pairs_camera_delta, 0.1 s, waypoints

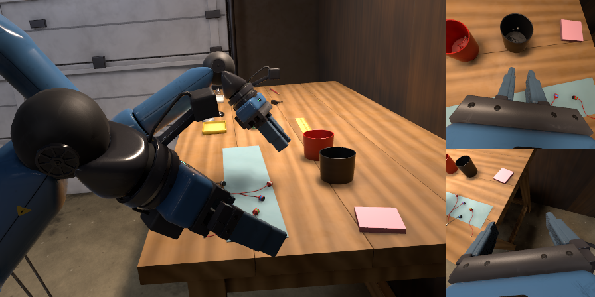R 25 84 437, 71 43 55, 49 25 -83, 94. L 136 -15 867, 66 75 5, -31 33 -89, 24. Camera 377, -8 -94 -33

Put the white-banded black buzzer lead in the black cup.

R: position x=+0 y=+0 z=+0 rotation rx=-0.2 ry=+0.0 rz=-0.1 | L: position x=-119 y=+18 z=+24 rotation rx=-1.3 ry=+9.5 rz=-0.7 grip=+8
